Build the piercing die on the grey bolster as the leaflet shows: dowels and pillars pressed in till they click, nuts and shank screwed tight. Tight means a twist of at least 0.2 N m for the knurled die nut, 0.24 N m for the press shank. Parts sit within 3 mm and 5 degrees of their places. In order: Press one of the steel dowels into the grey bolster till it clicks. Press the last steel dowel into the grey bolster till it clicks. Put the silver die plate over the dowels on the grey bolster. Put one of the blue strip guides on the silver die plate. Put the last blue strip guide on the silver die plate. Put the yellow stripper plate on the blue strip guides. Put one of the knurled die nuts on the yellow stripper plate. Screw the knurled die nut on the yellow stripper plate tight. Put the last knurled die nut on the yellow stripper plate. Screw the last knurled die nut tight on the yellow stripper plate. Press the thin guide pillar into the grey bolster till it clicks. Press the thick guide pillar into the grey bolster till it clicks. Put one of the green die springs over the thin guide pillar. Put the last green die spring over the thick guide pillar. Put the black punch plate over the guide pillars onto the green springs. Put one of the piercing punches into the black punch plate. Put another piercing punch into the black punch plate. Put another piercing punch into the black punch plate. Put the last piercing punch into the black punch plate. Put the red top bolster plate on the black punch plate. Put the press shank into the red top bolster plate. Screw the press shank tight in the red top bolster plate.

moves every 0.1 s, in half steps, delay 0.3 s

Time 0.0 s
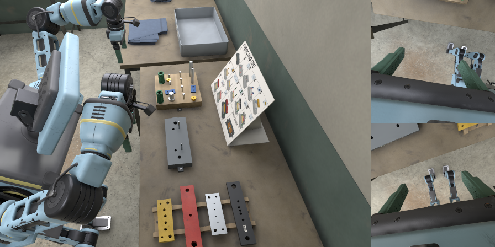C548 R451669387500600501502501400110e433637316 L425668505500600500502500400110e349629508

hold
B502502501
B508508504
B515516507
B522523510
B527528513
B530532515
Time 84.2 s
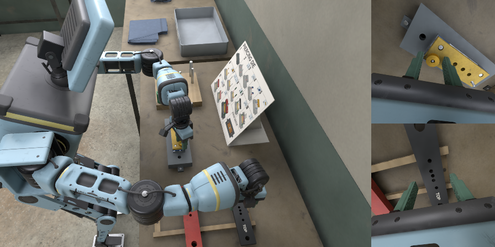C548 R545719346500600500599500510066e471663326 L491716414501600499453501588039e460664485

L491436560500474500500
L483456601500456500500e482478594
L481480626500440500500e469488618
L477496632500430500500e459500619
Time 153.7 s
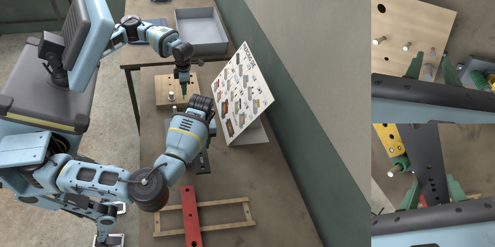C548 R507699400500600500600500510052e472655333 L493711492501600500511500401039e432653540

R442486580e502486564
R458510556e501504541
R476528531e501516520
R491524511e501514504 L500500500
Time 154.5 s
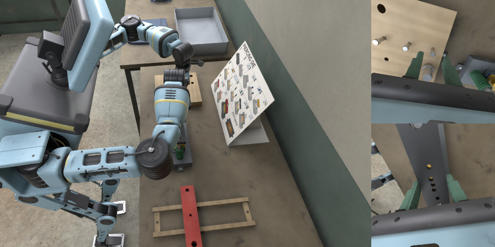C548 R488697428500600500599500510052e475653354 L493711491501600500511500401039e432653540

R498510501
R497514500
R499514498
R499516498e500506497
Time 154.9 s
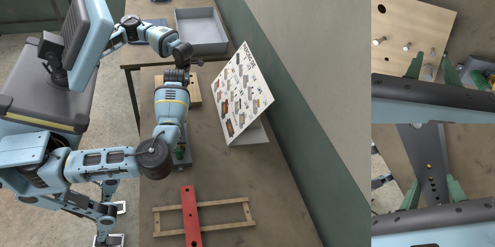C548 R488697429500600500599500510052e475653354 L493711492501600500511500401039e432653540

R500518500e500508497
R500518500e500508497
R498518501e500508500
R499516498e500508500
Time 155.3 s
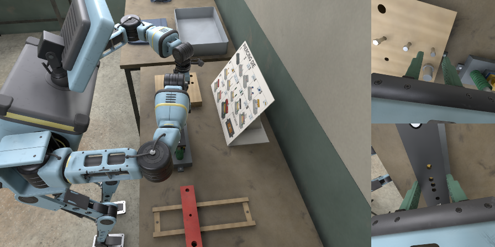C548 R487702428500600500599500510052e475656353 L493711492501600500511500401039e432653540

R499514498e500508500
R500510500e500506500
R498502501
hold
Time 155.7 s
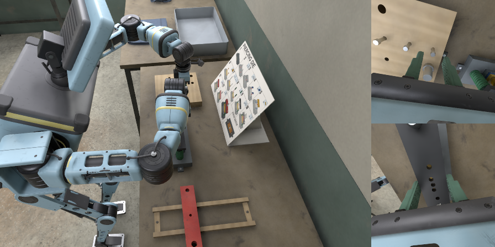C548 R487707429500600500599500510052e475658353 L493711492501600500511500401039e432653540

hold
L500524500500500500487
L499546498
L497538500
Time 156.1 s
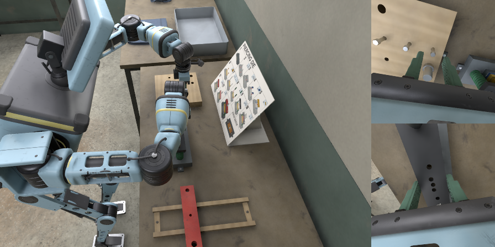C548 R487709429500600500599500510052e475660353 L493711492501600500511500401039e432653540

hold
hold
hold
hold
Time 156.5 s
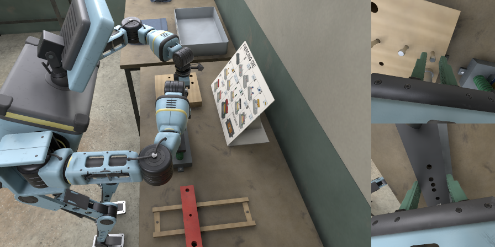C548 R487709429500600500599500510052e475660353 L493717491501600500511500401026e433656540

hold
R500502500500500500514 L500500500498500501474
hold
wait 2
R499482498 L500490500
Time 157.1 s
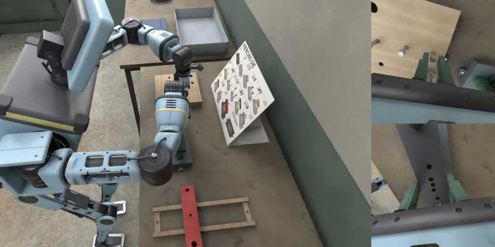C548 R487709429500600500599500510062e475660353 L493717491500600500511500401013e433656540

R499448498 L500472500
R503422482500518500500e498454486 L500454500
R508414451500550500500e496450459 L500442497
R514434420500578500500e493466430 L499428483e505464493
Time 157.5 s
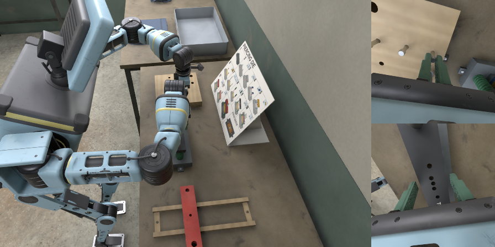C548 R487707428500600500599500510066e475659353 L493716491500600500511500401010e433656540

R517474402500592500500e489486410 L498414457e514456483
R516504398498596501500e485500408 L496420427e527456464
R515516403498598501500e482506413 L494444400500500500500
R515518409498598501500e479510419 L491462384
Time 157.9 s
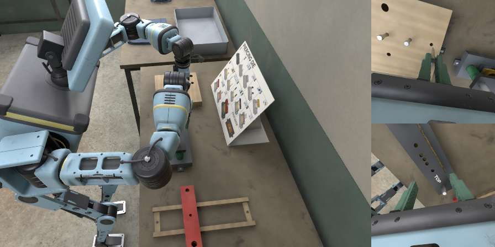C548 R489691417500600500595500469066e474650345 L493702489501600500511500401010e433651539

R516516413500598500500e475508424 L491472377
R514516415500600500500e473508431 L492476376
R513514416500600500500e469502432 L492476376
R513516419498598501500 L492478376
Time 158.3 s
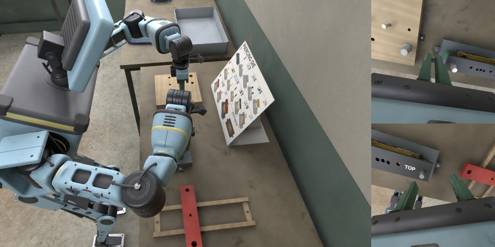C548 R492694396500600500551500414066e470651326 L491691468501600500511500401010e441643529

R514516417498598501500 L491478377
R514516415500598500500 L491484384
R515514412499598498500 L493496396
R515516406499598498500e455504441 L494516421e517498433
